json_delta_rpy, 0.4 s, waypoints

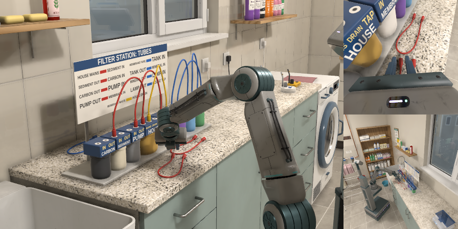R 339 -541 949, -10 -73 -67, -99 13 1, 24. Base. Camera 420 1108 1523, -5 -96 -26, -100 5 -2

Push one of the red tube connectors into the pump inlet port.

{"arm": {"position": {"x": 2.0, "y": 0.1, "z": -30.6}, "rotation": {"roll": -7.0, "pitch": 0.9, "yaw": -3.2}}, "base": {"forward": -0.1, "left": 0.0, "turn_left": 0.0}}
